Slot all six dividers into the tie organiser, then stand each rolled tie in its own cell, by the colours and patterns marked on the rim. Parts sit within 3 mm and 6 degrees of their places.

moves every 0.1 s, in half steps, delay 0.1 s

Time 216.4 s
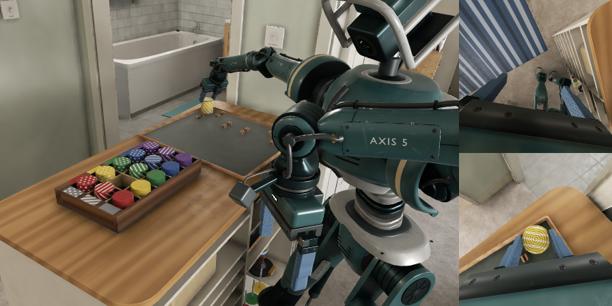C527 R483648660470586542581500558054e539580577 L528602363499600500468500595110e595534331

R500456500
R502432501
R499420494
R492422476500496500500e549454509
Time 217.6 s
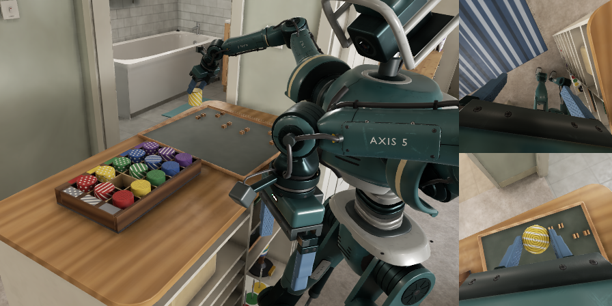C527 R470626618459586532561500579054e561554578 L528602363499600499468500595110e595534331

R463502379499474502500e499492497
R464502377500476500500e491498499
R462500376498476499500
R463500379498476499500
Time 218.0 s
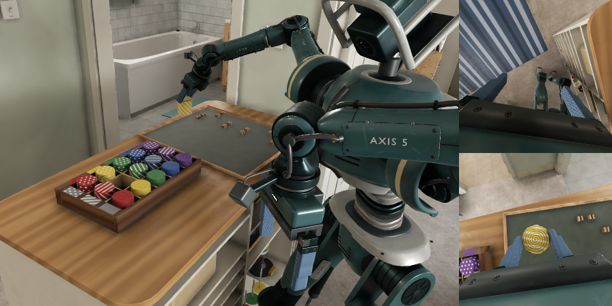C527 R462626592454585524546500589054e559553578 L528602363499600499468500595110e595534331

R463502379500474500500
R463500379499474502500
R463500379499476502500
R463500379500476500500
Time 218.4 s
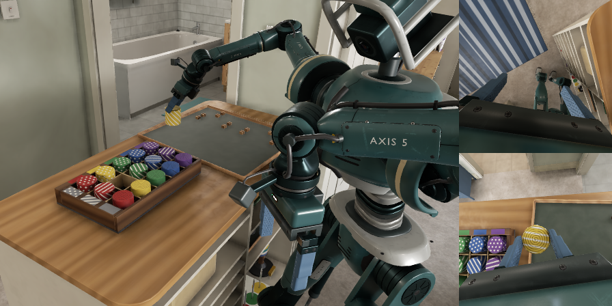C527 R455626565450585514528501596054e552559578 L528602363499600500468500595110e595534331

R464502380500476500500
R464500380498476499500
R464500380498476499500
R463500379500476500500
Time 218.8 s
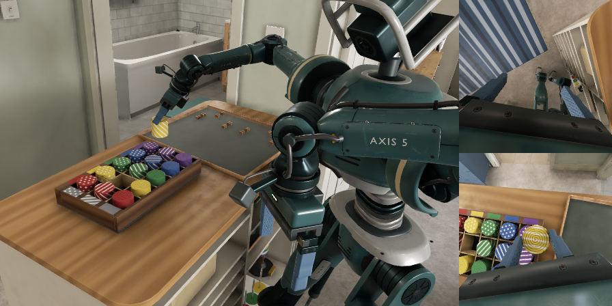C527 R446626536449586504508501600054e539575577 L528602363499600500468500595110e595534331

R463500379499476502500
R464500380499474502500e423578449
R466498379500474500500e423562442
R466500379500476500500
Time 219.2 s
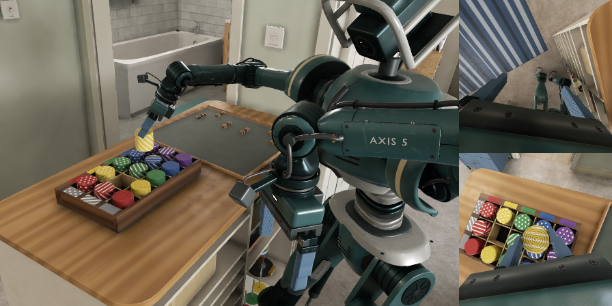C527 R439625510449586494490500599054e523592566 L528602363499600500468500595110e595534331

R466502379500476500500
R467504387499478502500
R472508402499480502500
R483522438500486500500
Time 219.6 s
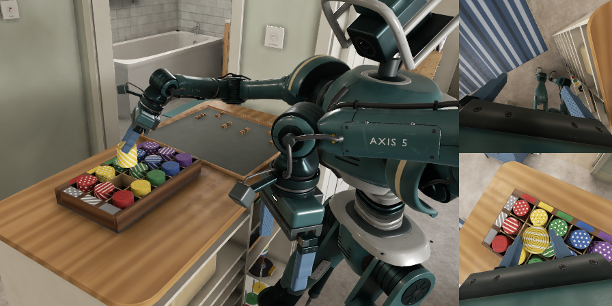C527 R432627487450585486474500597054e509600551 L528602363499600500468500595110e595534331

R492530473
R497522493
R500508500499500502500
hold
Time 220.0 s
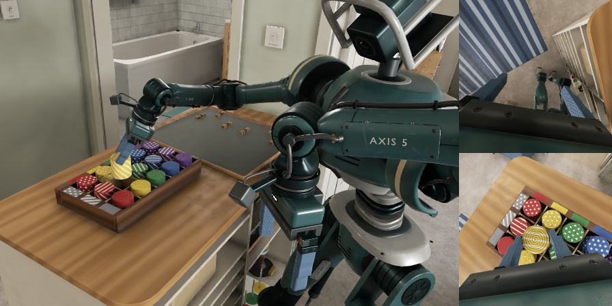C527 R432631485450585485473500596054e508602548 L528602363499600500468500595110e595534331

R500500500
R500502500
R500518500
R500536500
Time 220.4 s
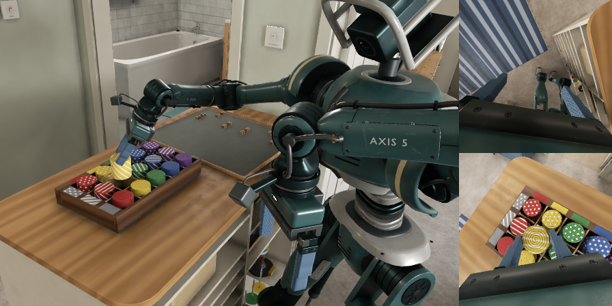C527 R432633485450585485473500596054e508603549 L528602363499600500468500595110e595534331

R500548500
R500552500
R502550501
R500542500
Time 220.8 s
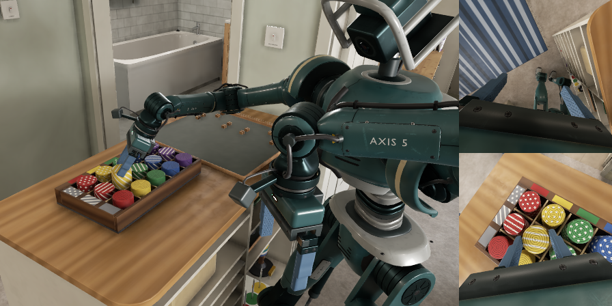C527 R432643485450585485473500596054e510606549 L528602363499600500468500595110e595534331

R500530500
R500520500
R500510500
hold
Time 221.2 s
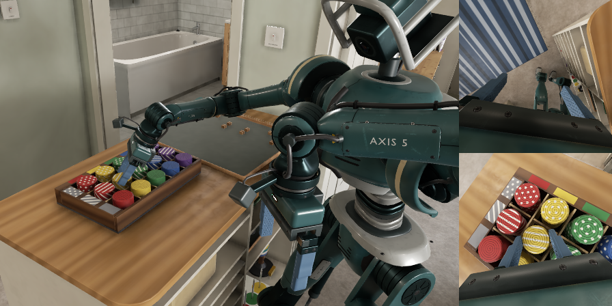C527 R432647485449585485473501596054e511608549 L528602363499600500468500595110e595534331

hold
R500502500501500498510
R500502500501500498508
hold
hold
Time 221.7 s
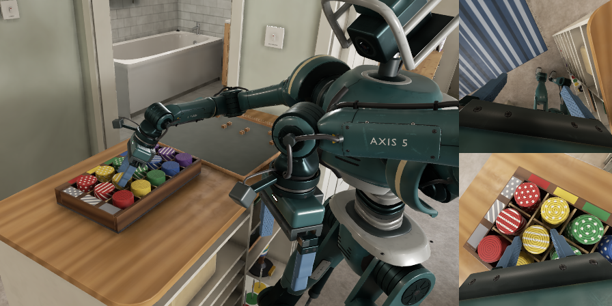C527 R432648485450585486473500596062e511608548 L528602363499600500468500595110e595534331

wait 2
R500478500
R503456499500500500528
R508432496
R514418490501500498500
